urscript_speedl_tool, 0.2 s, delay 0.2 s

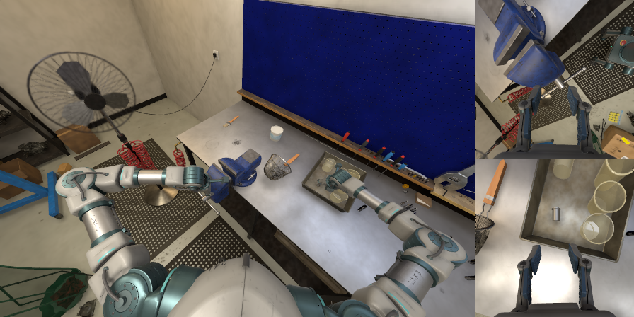R 495 795 458, 19 90 38, 89 1 -45, 50. L -129 662 369, 10 94 34, 5 33 -94, 48. Base. Head 8 50. Camera 951, 0 77 63, 100 0 0

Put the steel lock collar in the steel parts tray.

speedl(in_tool([-0.129, -0.007, -0.180, 0.04, -0.05, -0.10]), a=5) # right
rq_move(106) # right
speedl(in_tool([0.000, 0.000, 0.000, 0.00, 0.00, 0.00]), a=5) # left
rq_move(128) # left
set_base([0.000, 0.000, 0.00])
set_head([0.00, 0.00])
